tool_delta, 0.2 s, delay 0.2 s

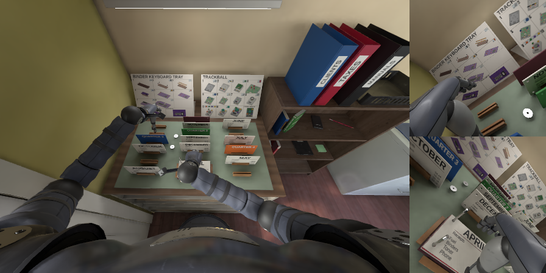R -58 646 283, 10 99 3, -5 -3 100, 95, tips 15 -12 123, 21 98 125, 4 98 125, -12 97 121, -27 93 108. L -254 543 497, 0 98 18, -1 18 -98, 96, tips 15 19 119, 21 -111 122, 4 -113 122, -12 -113 118, -27 -106 101. Base. Head 0 54. Camera 716, 0 81 58, 100 0 0

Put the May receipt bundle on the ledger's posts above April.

R450505437500500500501t500493496i500515495m500516496r500516496l500516491 L500500500t500500500i500496498m500500500r500500500l499496497 B500500500
